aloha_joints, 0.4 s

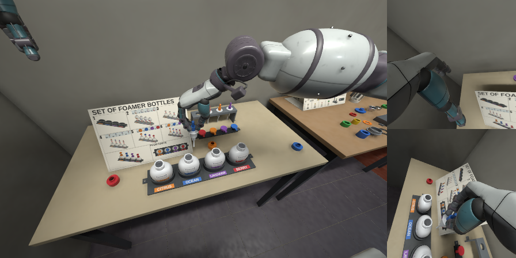R joints 123 62 -87 131 92 -58 8, 551 -108 268, 1 -1 -100, 46 89 0, 8, tips 22 43 153, 33 71 154, 9 73 154. L joints -4 131 52 107 91 -83 79, 699 300 502, -2 0 -100, -85 -52 1, 119, tips 21 14 152, 30 -130 154, 6 -130 154. Torso joints 442. Base. Head -14 44. Camera 214 -20 582, 70 -18 -69, -25 -97 0
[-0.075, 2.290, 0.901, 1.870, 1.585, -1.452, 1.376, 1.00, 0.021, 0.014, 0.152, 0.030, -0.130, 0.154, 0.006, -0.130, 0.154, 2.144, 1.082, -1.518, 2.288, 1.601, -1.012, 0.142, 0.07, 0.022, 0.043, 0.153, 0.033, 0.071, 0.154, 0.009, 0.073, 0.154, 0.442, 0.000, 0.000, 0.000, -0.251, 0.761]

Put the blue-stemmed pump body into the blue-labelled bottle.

[-0.074, 2.289, 0.901, 1.871, 1.584, -1.452, 1.377, 1.00, 0.021, 0.014, 0.152, 0.030, -0.130, 0.154, 0.006, -0.130, 0.154, 2.112, 1.049, -1.513, 2.324, 1.616, -0.993, 0.096, 0.00, 0.023, 0.052, 0.151, 0.033, 0.067, 0.152, 0.009, 0.068, 0.152, 0.442, 0.000, 0.000, 0.000, -0.251, 0.761]
